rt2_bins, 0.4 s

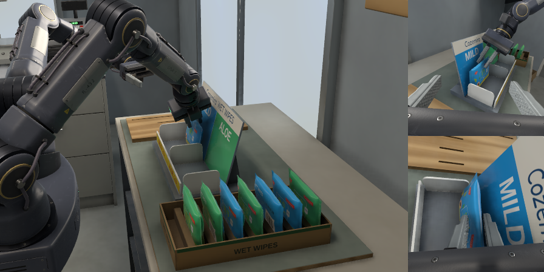R 521 241 129, 26 59 -77, 95 0 32, 23. L 441 457 203, 46 -87 -19, -88 -47 0, 110. Base. Camera 234 -1009 611, 23 90 -38, 97 -25 -2

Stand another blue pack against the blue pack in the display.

0 126 95 158 128 133 128 176 128 128 128 128 128 128 1 128 128 128
